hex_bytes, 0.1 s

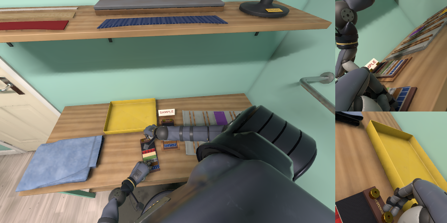R -111 751 371, -3 100 3, -72 -4 69, 17, tips 15 30 125, 24 62 126, 7 63 125, -10 40 66, -22 39 59. L -98 780 195, 28 86 42, -49 50 -71, 0, tips 21 -44 80, 17 -51 125, 6 -44 74, -10 -40 66, -22 -38 60. Base. Head -42 52. Camera 796, 0 79 62, 100 0 0

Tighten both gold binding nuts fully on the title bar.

800800800800800800DF67FE7EF7F68017E98018007F0801800800800800800800800800800800800800FFF800800800800800800800800800800800800800800800800800800800800
